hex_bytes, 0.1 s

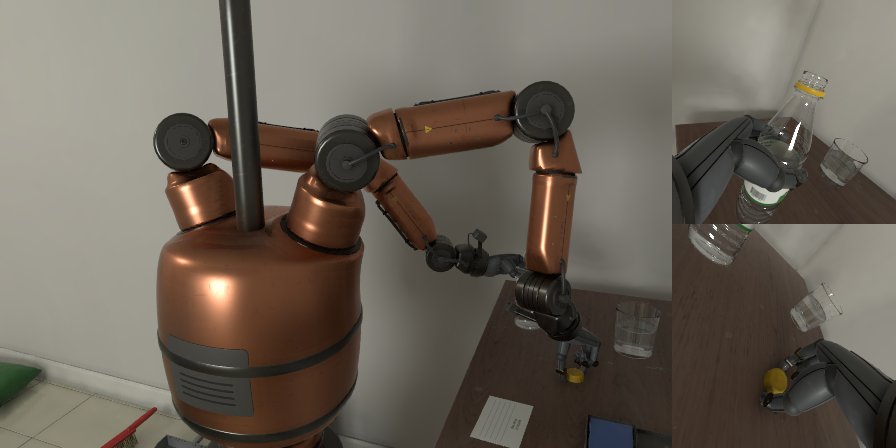R 428 605 974, 0 100 0, 90 0 43, 24, tips 13 14 105, 13 64 105, 5 37 60, -8 34 54. L 420 504 1181, 70 34 -63, -67 1 -74, 45, tips 12 -14 104, 17 -72 106, 4 -70 106, -11 -74 102. Camera 617, -1 30 95, 100 3 0

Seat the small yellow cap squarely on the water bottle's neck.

800800800800800800C638018168008037E7800800800800800800800800800800800800800A20800800800800800800800800800800800800
